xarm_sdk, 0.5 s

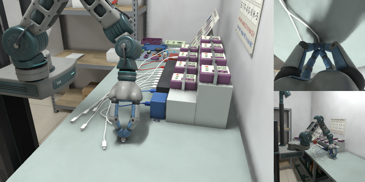R 524 -208 833, 5 -43 -90, 89 -39 24, 5, tips 0 -15 158, 14 0 158, 0 10 158, -10 0 157. Base. Camera 743 -795 1276, -26 86 -44, 96 28 -1
arm.set_servo_cartesian([524.4, -208.1, 833.4, 165.4, 21.1, 60.9])
arm.set_gripper_position(29)
arm.move_thumb(0.0, -14.8, 158.2)
arm.move_index(13.7, 0.0, 158.3)
arm.move_middle(0.0, 9.6, 157.6)
arm.move_ring(-9.9, 0.0, 157.2)
base.move(0.0, 0.0, 0.0)

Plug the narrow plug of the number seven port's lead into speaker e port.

arm.set_servo_cartesian([505.8, -171.2, 882.6, 165.3, 19.5, 67.8])
arm.set_gripper_position(0)
arm.move_thumb(0.0, -8.8, 155.2)
arm.move_index(5.7, 0.0, 154.3)
arm.move_middle(0.0, 3.6, 154.6)
arm.move_ring(-3.6, 0.0, 154.3)
